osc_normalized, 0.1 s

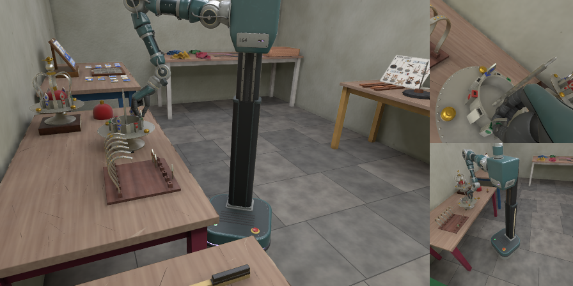R 194 -473 878, 5 -5 -100, 55 -83 7, 0, tips 15 40 123, 23 54 125, 6 53 124, -10 43 56, -22 42 51. Base. Camera 1393 114 1308, -90 -17 -40, -20 98 3

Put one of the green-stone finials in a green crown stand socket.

[0.000, 0.000, 0.006, 0.000, 0.000, 0.000, 1.00, -0.019, -0.144, 0.056, 0.013, 0.063, 0.025, 0.006, 0.056, 0.031, 0.000, 0.000, 0.000, 0.000, 0.000, 0.000, 0.000, 0.000, 0.000]
